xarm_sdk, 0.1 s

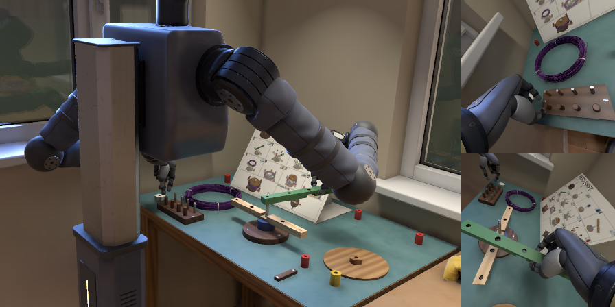R 521 -62 151, -23 5 -97, 29 96 -1, 11, tips 16 29 124, 16 64 125, 6 45 63, -10 43 56, -22 42 51. L 268 356 73, 0 0 -100, -88 -47 0, 10, tips 15 -29 124, 15 -64 126, 6 -44 75, -10 -40 67, -21 -39 60. Base. Camera -588 -953 658, 63 73 -28, 76 -64 4
right.set_servo_cartesian([521.2, -62.4, 151.4, -179.1, -13.4, 162.8])
right.set_gripper_position(95)
right.move_thumb(15.6, 28.7, 124.3)
right.move_index(16.2, 63.8, 125.3)
right.move_middle(6.4, 45.0, 63.0)
right.move_ring(-10.1, 43.1, 56.0)
right.move_little(-21.9, 41.9, 51.1)
left.set_servo_cartesian([267.7, 355.9, 73.4, 180.0, 0.1, -61.8])
left.set_gripper_position(85)
left.move_thumb(15.1, -29.0, 124.1)
left.move_index(15.5, -63.6, 125.8)
left.move_middle(6.1, -43.7, 74.8)
left.move_ring(-10.0, -40.3, 66.6)
left.move_little(-21.2, -39.5, 59.8)
base.move(0.0, 0.0, 0.0)

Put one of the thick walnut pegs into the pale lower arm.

right.set_servo_cartesian([491.0, -22.8, 166.2, -179.5, -14.1, 170.9])
right.set_gripper_position(0)
right.move_thumb(18.1, 50.4, 117.3)
right.move_index(18.6, 43.7, 117.5)
right.move_middle(6.3, 44.6, 63.0)
right.move_ring(-10.2, 43.3, 55.8)
right.move_little(-21.5, 41.9, 51.3)
left.set_servo_cartesian([267.8, 356.1, 73.3, 180.0, 0.1, -61.8])
left.set_gripper_position(86)
left.move_thumb(14.4, -29.2, 124.1)
left.move_index(15.3, -64.2, 125.9)
left.move_middle(6.0, -43.6, 74.9)
left.move_ring(-10.8, -40.3, 66.2)
left.move_little(-20.9, -39.5, 59.9)
